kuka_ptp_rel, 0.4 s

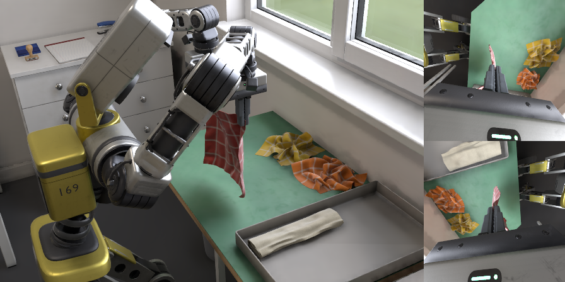R joints 151 23 -126 99 -37 83 144, 376 -103 286, 0 0 -100, -100 1 0, 2. L joints 124 31 -90 98 122 -102 -20, 378 98 287, 0 0 -100, 100 -1 0, 2. Torso joints 301. Base. Camera -151 -1078 875, 35 79 -50, 90 -44 -5

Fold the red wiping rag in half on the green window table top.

R: GRIP(0.0)
L: GRIP(0.0)
